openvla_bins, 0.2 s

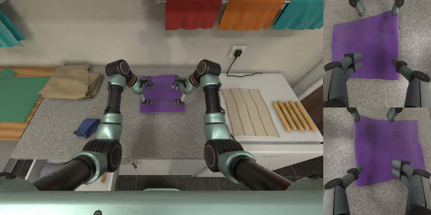R 74 -69 758, -46 33 82, 0 -93 37, 68, tips 0 -43 146, 12 42 146, -12 42 146. L -60 -68 756, 47 33 82, -1 93 -37, 68, tips 0 43 145, 12 -42 147, -12 -42 146. Base. Head 0 56. Camera 829, 0 -55 -83

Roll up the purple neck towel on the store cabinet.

128 140 128 121 128 128 138 128 128 128 128 128 128 128 128 128 129 140 128 120 128 128 137 128 128 128 128 128 128 128 128 128 128 128 128 128 128
